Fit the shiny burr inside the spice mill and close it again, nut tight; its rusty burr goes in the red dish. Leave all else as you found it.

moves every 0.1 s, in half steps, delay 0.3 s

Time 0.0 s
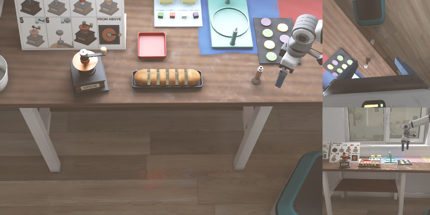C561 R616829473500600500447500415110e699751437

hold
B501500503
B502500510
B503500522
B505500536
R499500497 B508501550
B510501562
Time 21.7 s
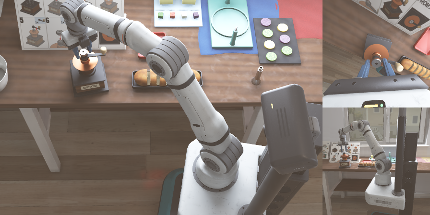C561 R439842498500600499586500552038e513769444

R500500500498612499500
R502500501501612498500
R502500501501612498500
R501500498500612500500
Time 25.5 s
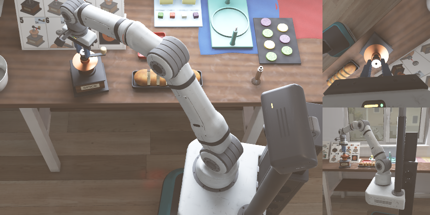C561 R439842498500600501410500543026e514769443

R501500498498384499500
R501500498500384500500
R501500498500384500500
R501500498498384499500
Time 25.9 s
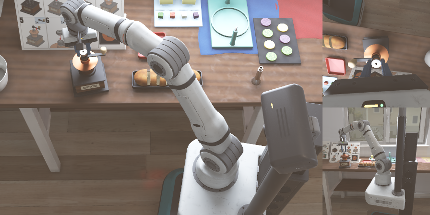C561 R439842498500600501407500464026e514769443

R501500498498386499500
R501500498500386500500
R501500498500384500500
R501500498498384499500
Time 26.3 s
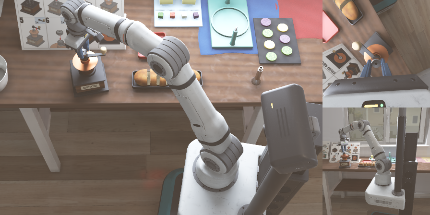C561 R439842498500600500463500407026e514769443

R501500498498386499500
R501500498500386500500
R501500498498384499500
R501500498498384499500
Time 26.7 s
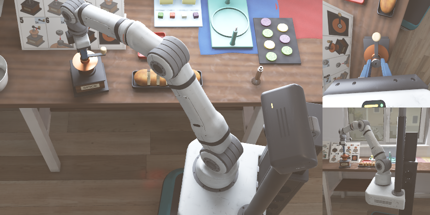C561 R439842498500600500543500410026e514769443

R501500498500384500500
R501500498500384500500
R501500498498386499500
R501500498498386499500
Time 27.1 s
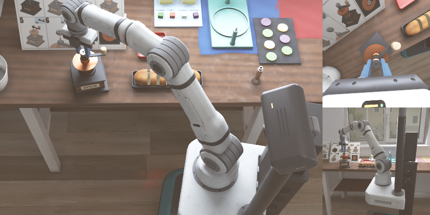C561 R439842498500600500595500469026e514769444

R501500498498410499500
R501500498500452500500
R501500498500486500515
R501500498500498500512
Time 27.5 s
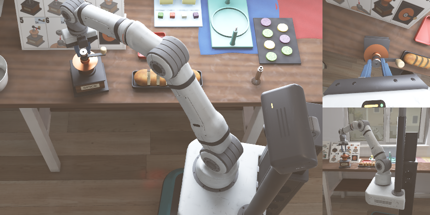C561 R439841498500600500588500548026e514769444

hold
hold
hold
hold
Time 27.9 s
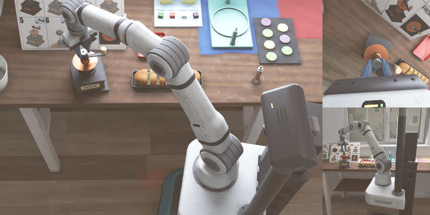C561 R439841498500600500575500566028e514769444

R500500500
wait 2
R500500500500516500500
R500498500500538500500
R500498500500570500500
R500498500500594500500
